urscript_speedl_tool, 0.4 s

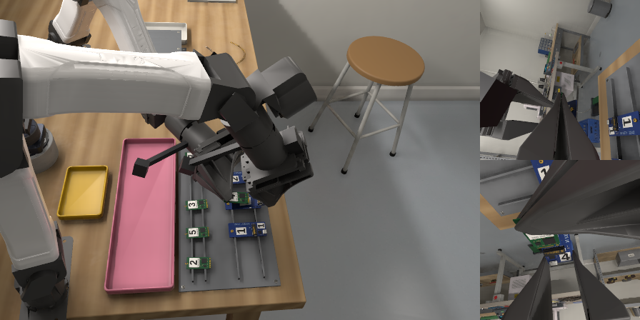R 90 543 396, 52 85 2, -6 1 100, 29. L 18 543 389, 66 5 -75, -7 100 0, 1. Camera 1466, 6 76 65, 100 -8 0

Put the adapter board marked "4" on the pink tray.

speedl(in_tool([0.000, 0.000, 0.000, 0.00, 0.00, 0.00]), a=5) # right
rq_move(191) # right
speedl(in_tool([-0.018, 0.007, 0.009, 0.00, -0.01, 0.01]), a=5) # left
rq_move(255) # left
